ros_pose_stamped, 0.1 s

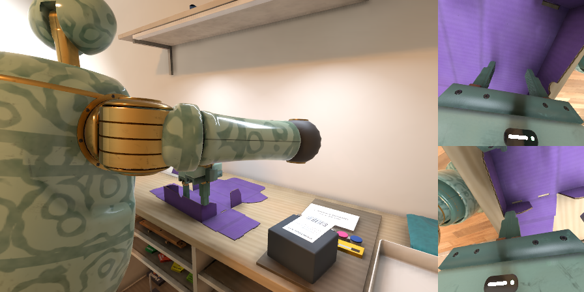R 418 -98 74, -1 1 -100, 98 -19 -1, 0. L 490 9 29, 0 0 -100, -99 17 0, 64. Base. Camera -89 -533 394, 78 58 -21, 59 -80 -1
right_pose: {position: {x: 0.4181, y: -0.0977, z: 0.0735}, orientation: {x: -0.772, y: -0.636, z: 0.001, w: 0.005}}
right_gripper: {position: 0.0000}
left_pose: {position: {x: 0.4901, y: 0.0090, z: 0.0291}, orientation: {x: -0.644, y: 0.765, z: 0.002, w: 0.000}}
left_gripper: {position: 0.0642}
base: {forward: 0.0000, left: 0.0000, turn_left: 0.000}

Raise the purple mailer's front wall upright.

right_pose: {position: {x: 0.4180, y: -0.0989, z: 0.0683}, orientation: {x: -0.771, y: -0.636, z: 0.001, w: 0.001}}
left_pose: {position: {x: 0.4779, y: 0.0206, z: 0.0769}, orientation: {x: -0.641, y: 0.767, z: 0.000, w: 0.001}}
base: {forward: 0.0000, left: 0.0002, turn_left: 0.000}
